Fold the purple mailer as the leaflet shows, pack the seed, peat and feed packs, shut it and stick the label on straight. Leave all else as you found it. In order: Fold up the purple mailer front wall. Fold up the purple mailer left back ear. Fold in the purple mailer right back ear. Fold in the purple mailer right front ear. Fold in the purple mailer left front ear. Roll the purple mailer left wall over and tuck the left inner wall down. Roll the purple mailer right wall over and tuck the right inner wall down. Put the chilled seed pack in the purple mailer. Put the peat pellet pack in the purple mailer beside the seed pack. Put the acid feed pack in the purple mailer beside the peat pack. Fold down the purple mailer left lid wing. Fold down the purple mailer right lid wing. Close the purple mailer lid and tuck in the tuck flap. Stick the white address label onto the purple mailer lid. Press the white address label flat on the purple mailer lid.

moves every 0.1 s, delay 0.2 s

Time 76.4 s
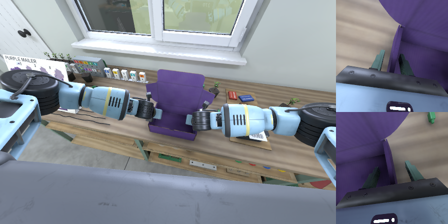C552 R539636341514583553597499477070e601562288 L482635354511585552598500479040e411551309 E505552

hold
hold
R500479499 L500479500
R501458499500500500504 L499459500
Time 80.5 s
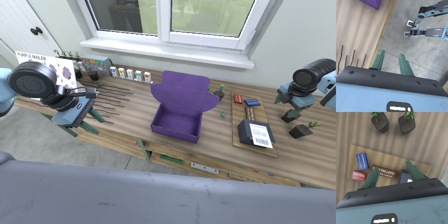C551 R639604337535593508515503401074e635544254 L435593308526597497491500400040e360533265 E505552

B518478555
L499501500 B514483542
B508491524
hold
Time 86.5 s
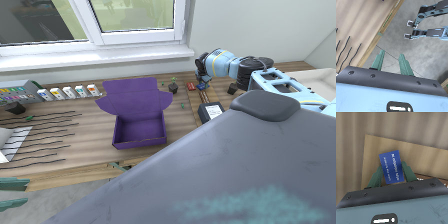C553 R566638415527595516549500413052e576560337 L403592255522597513552500415040e369532174 E468553

R500496499500500500497
R499478496
R498462490500499500500
R497465477500497500500
R497476466500495500500
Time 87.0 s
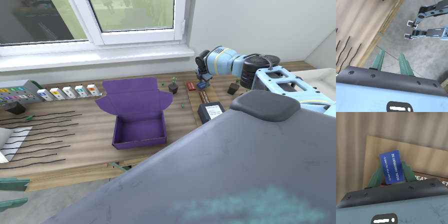C553 R566632413527595516550500413051e579558337 L403592255522597513552500415040e369532174 E468553

R496481459500494500500
R494480454500493500500
R493479451499493500500
R493479450499493500500
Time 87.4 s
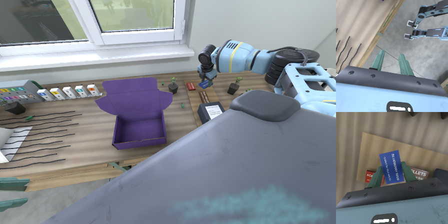C553 R564621398526595518556501417051e596551331 L403592255522597513552500415040e369532174 E468553

R493479450499493500500
R493480450499493500500
R490481451499492500500
R486484452499492500500
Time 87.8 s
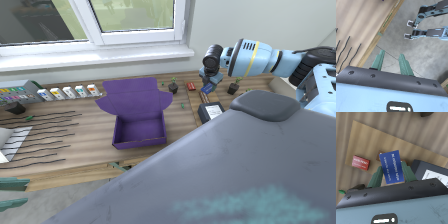C553 R560611377524595521565500424051e609547323 L403592255522597513552500415040e369532174 E468553

R481487455498492500500e504494497
R476490457497492499500
R471492459495491498500
R466496461494490497500
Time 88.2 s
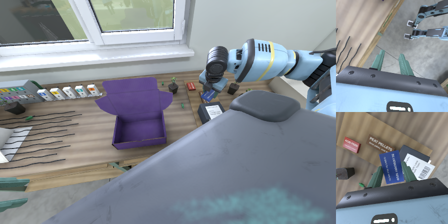C553 R554604356521595522574500432051e615544318 L403592255522597513552500415040e369532174 E468553

R462499462494489497500
R459500462494489497500
R458500464495489497500e455500526
R458500465496489498500e451499524
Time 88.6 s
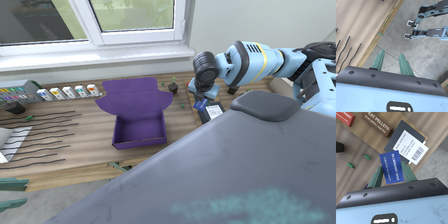C553 R538603339522596518583492445051e606544326 L403592255522597513552500415040e369532174 E468553

R458500465498488499500e448500521
R459501465500488499500e444503518
R457500468501488500500e441495514
R457502470501488500500e437491509
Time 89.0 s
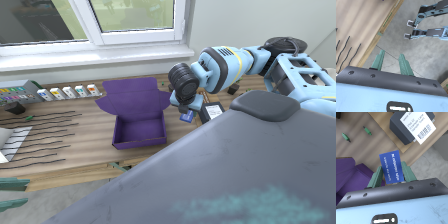C553 R520603324522596518591487460051e585545336 L403592255522597513552499415040e369532174 E468553

R456503475501488500500e441494505
R454505482501488501500e446501500
R451507490501489502500e451504496
R450509496501489503500e458505494
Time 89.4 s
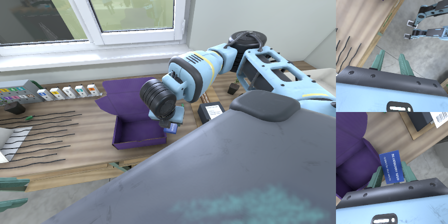C553 R501604312518595524596487477051e559543341 L403592255522597513552500415040e369532174 E468553

R449511502501489504500e465506493
R447513506501490505500e468507492
R446513510501490505500e470507491
R446513511501490505500e471507490
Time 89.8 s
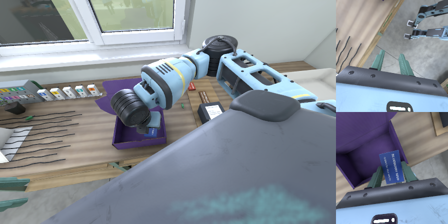C553 R479608311510595528599491493051e539545339 L403593255522597513552500415040e369532174 E468553

R446513511501489505500e471507489
R446513511501489504500e472513487
R460510509501492503500e480513489
R482504505
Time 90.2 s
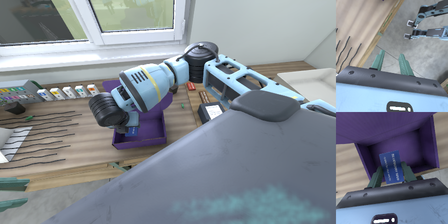C553 R456614315500595530600498508051e526548334 L403592255522597513552500415040e369532174 E468553

hold
R501500501500500501500
hold
R497511505
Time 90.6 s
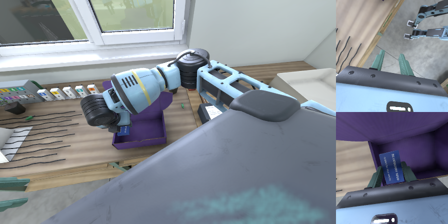C553 R448616317496595531599499513051e520551332 L403592255522597513552500415040e369532174 E468553

R492528512500499500500
R492542512
R496549507e496525493
R499543502e497521494
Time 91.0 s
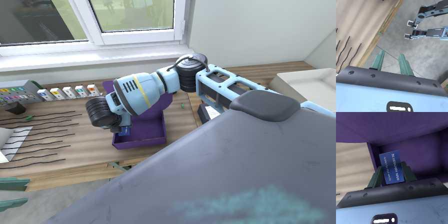C553 R446624321496595531599500514051e520554331 L403593255522597513552500415040e369532174 E468553

R500528500500500501508
R500514499
hold
R500501500
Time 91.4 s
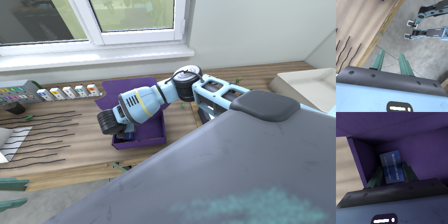C553 R445639321495595531599500514058e518563328 L403592255522597513552500415040e369532174 E468553

hold
hold
R500477500
R501455500
R503447500e505469509
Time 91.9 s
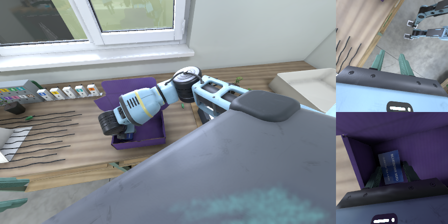C553 R446639321496595531599500514059e518564328 L403592255522597513552500415040e369532174 E468553

R508454499500500499510e507472509
R522465498e518479512
R538479497e531487515
R547485497e538490516
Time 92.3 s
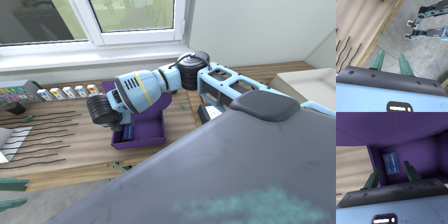C553 R448618321495595531599500514068e521553332 L403592255522597513552500415040e369532174 E468553

R551488496e541492514
R552490497e543494512
R551490499500501500500e545493510
R551494502499501499500e547494507
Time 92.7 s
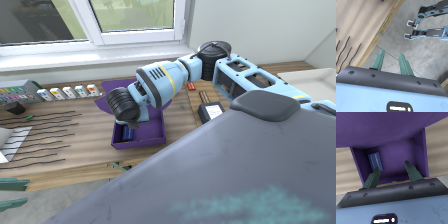C553 R468611319495595531599500514069e536549338 L403592255522597513552500415040e369533174 E468553

R551494507498501498500
R550496512497501497500
R549499516496502496500
R548499519495502496500
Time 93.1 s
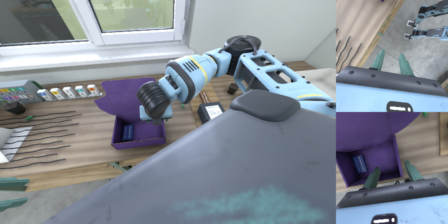C553 R490608321497596529599499513069e557546341 L403592255522597513552500415040e369532174 E468553

R548500522495502496500e555495488
R548500524496501497500e555493484
R547500524
R546501524500500501500
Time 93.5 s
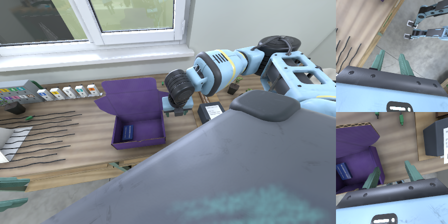C553 R511608329502597523599495511069e581544338 L403592255522597513552500415040e369532174 E468553

R545500525502500502500
R544502527502500503500
R541503529503500503500
R537506532503500502500
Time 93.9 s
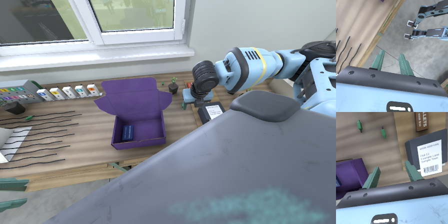C553 R532608340500597523599497511069e606544326 L403592255522597513552500415040e369532174 E468553

R534509535502500501500
R529513538502501501500
R525516541502501501500
R523517543502500500500
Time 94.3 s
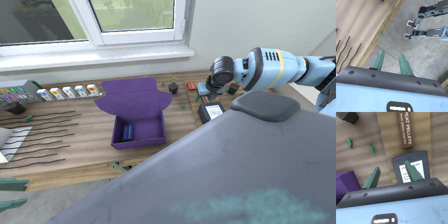C553 R548611355497596526599500511069e620544313 L403592255522597513552500415040e369532174 E468553

R523518544502500500500
R521519544502501500500
R520518541502501500500e491499510
R512511525e494498506
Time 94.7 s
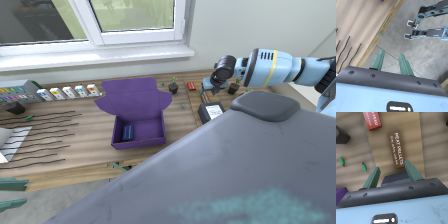C553 R558619373497596529599500510069e621545312 L403592255522597513552500415040e369532174 E468553

R503502509
R499501500
hold
R499502501501500500497
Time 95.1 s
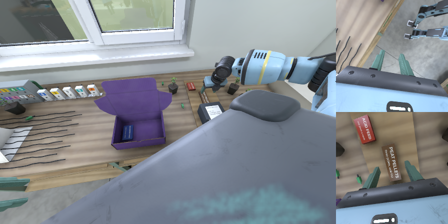C553 R563623382497595530600500510069e618546315 L403593255522597513552500415040e369532174 E468553

R499514504
R500526507500499500497
R500527506
R499521503500499500497
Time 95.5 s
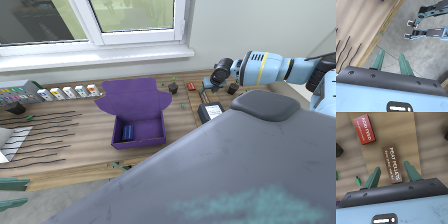C553 R562627384497595531600500510063e617546316 L403593255522597513552500415040e369532174 E468553

R500517500
R500516499500500500497
R500510500
R500503500500500500497
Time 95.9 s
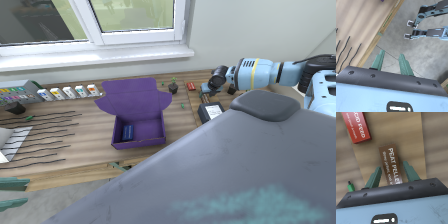C553 R562636385497595531599500511057e614549319 L403593255522597513552500415040e369532174 E468553

hold
R500499500500500500497
hold
R500500501500500500497
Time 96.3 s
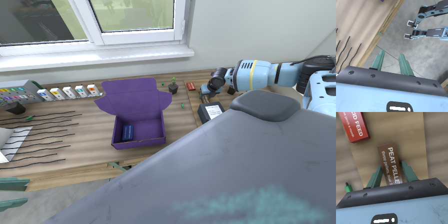C553 R562638385497595531599500511051e613550320 L403593255522597513552500415040e369532174 E468553

hold
R500500500500500500497
hold
R500500499500500500497
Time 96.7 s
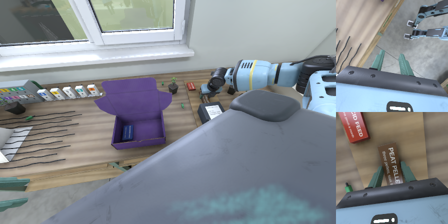C553 R562638385497595531599500511046e613550320 L403593255522597513552500415040e369532174 E468553

hold
R500500500500500500497
hold
R500496500
R500477500
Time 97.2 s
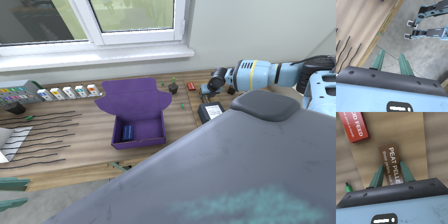C553 R562638385497595531599500511045e613550320 L403593255522597513552500415040e369532174 E468553

R500456500
R500446499
R499446498
R496453494
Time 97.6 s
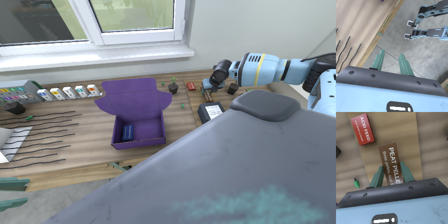C553 R562625385497595531599500511045e616547317 L403592255522597513552500415040e369532174 E468553

R492460489499500500500
R484472478497500499500
R478484468496500498500
R472493461495500497500
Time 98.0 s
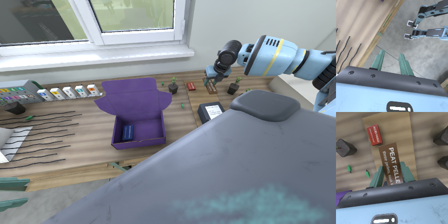C553 R560606381497595530599500511045e620544314 L403593255522597513552500415040e369532174 E468553

R470499457495501497500e490496511
R468501455495501497500
R468500455495500497500
R468500454495500497500
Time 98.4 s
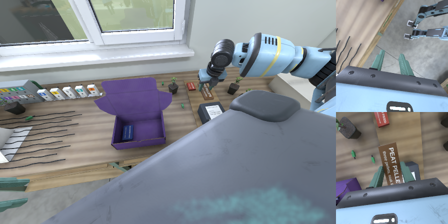C553 R548603363501597523599497510045e617542316 L403592255522597513552499415040e369532174 E468553

R468501454495500497500
R468500457495500497500
R466500458495500498500e464496523
R463500461498500499500e459495523
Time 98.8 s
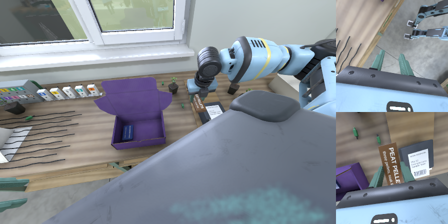C553 R533603344505599516599493511045e609542324 L403592255522597513552500415040e369532174 E468553

R461500465501500499500e452497523
R457500469504500500500e444498522
R455502472506499500500e439500520
R453503478506499501500e437501514
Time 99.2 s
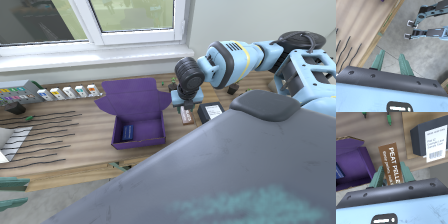C553 R516603327508599515599491511045e591541334 L403593255522597513552500415040e369532174 E468553

R452506484505499502500e439504508
R450509491504499503500e445506503
R448513496503499504500e450509500
R448516501503498505500e456510497
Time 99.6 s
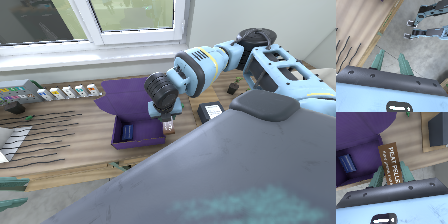C553 R496605319506597524599491511045e564541341 L403592255522597513552500415040e369532174 E468553

R447518504503498505500e458512494
R447517506503498505500e460512492
R451516506503498505500e465511491
R469510504
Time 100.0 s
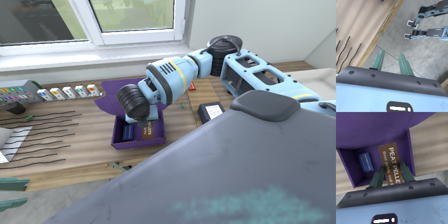C553 R473612319500596528599496513045e543545340 L403592255522597513552500415040e369532174 E468553

R489502502501500502500
hold
hold
hold
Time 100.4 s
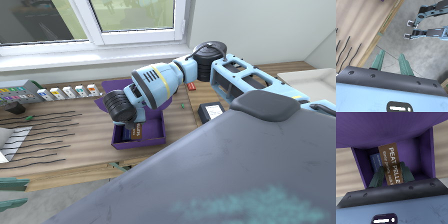C553 R462615320496595531599500514045e533548337 L403592255522597513552500415040e369532174 E468553

hold
R501520505
R502540508500501500500
R503549506e499526496
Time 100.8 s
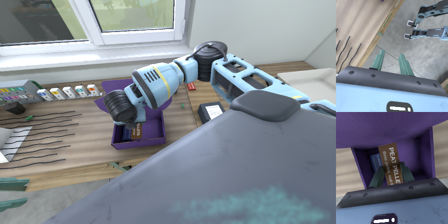C553 R462616321495595531599500514045e533548337 L403592255522597513552500415040e369532174 E468553

R500545502e497522495
R500534500
R500521499500500500508
R500509500
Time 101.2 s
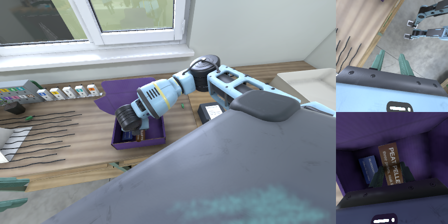C553 R463636323496595531599500513045e533558336 L403592255522597513552500415040e369532174 E468553

R500503500
hold
hold
hold
R500478500
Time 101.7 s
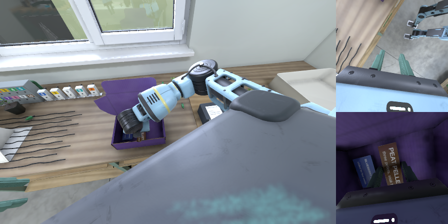C553 R463640323496595531599500513053e533562335 L403592255522597513552500415040e369532174 E468553

R501456500e504474507
R503447500e506469507
R508452498500500499519e509473506
R521461495498501497500e515478506
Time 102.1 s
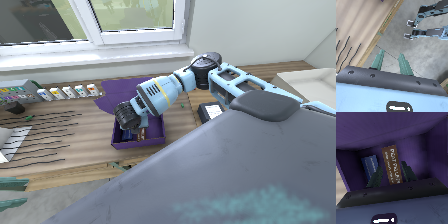C553 R463627323496595531599500513053e534557336 L403592255522597513552500415040e369532174 E468553

R535471491496502494500e522482507
R544476488495502492500e526485507
R548478487494502492500e529487506
R549480488494502492500
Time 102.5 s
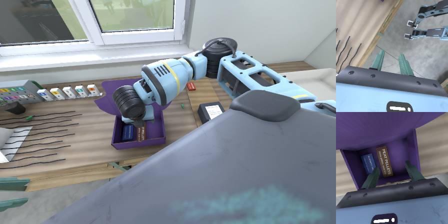C553 R474612320502596527599495512072e540547339 L403593255522597513552500415040e369532174 E468553

R549480489494502491500
R548482494495502491500
R546485501495502493500
R542489511496501498500
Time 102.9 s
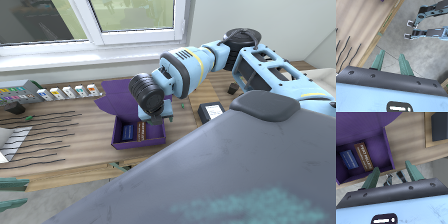C553 R495602314513597519598485510072e554541341 L403592255522597513552500415040e369532174 E468553

R538493520498499503500e559495492
R535497529500498506500
R533498536500498507500
R533500540500499506500
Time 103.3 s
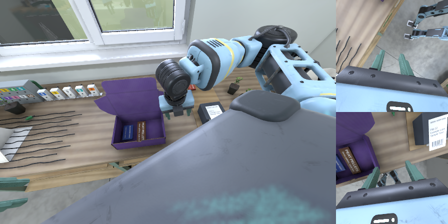C553 R512598321513598515598485511072e574539339 L403592255522597513552500415040e369533174 E468553

R532500541502499506500
R532501541505498505500
R532500542507498505500
R529500543508499504500
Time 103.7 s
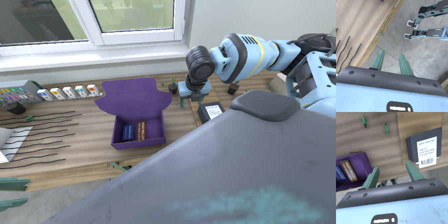C553 R526598338503599517599495513072e600541330 L403593255522597513552500415040e369532174 E468553

R527502543508499504500
R522506544506499503500
R517509545504500502500
R510513546
